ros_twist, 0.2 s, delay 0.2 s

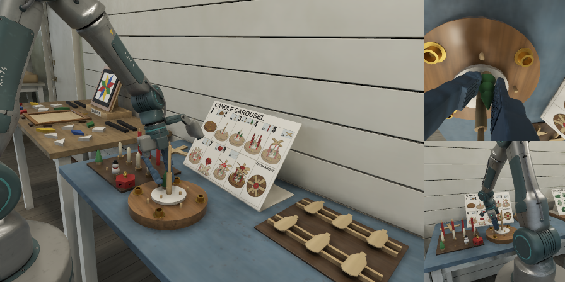R 449 -132 74, 2 -32 -95, 82 -53 20, 21. Base. Camera -133 -573 442, 84 44 -31, 48 -87 7

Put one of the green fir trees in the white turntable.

twist: {linear: {x: 0.000, y: 0.000, z: 0.000}, angular: {x: 0.00, y: 0.00, z: 0.00}}
gripper: {position: 0.040}
cmd_vel: {linear: {x: 0.000, y: 0.000}, angular: {z: 0.00}}
